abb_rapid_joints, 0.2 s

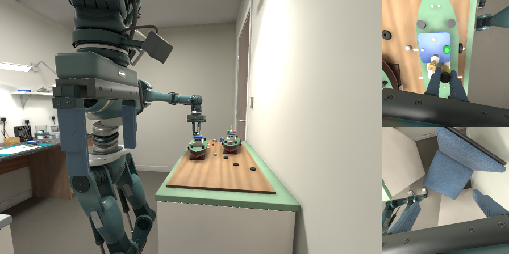R joints 138 15 123 87 31 61 109, 356 -579 264, 0 0 -100, 0 -100 0, 110. L joints 83 65 -88 117 -95 87 -53, 398 275 145, 0 0 -100, -96 27 0, 19. Torso joints 465. Base. Camera 502 -806 330, -13 98 -13, 99 13 0
T_ROB_R: MoveAbsJ [138.0,15.3,122.7,86.5,31.5,61.1,109.4], vmax, fine, tool0;
T_ROB_R: g_MoveTo 110.0;
T_ROB_L: MoveAbsJ [82.5,64.6,-88.4,117.0,-95.1,86.9,-53.1], vmax, fine, tool0;
T_ROB_L: g_MoveTo 19.1;
Set_torso [465.1];
Set_base [0.0,0.0,0.0];

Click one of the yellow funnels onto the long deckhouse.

T_ROB_L: MoveAbsJ [82.0,64.3,-88.6,116.9,-95.6,86.4,-52.9], vmax, fine, tool0;
T_ROB_L: g_MoveTo 0.0;
Set_base [0.1,0.0,0.0];
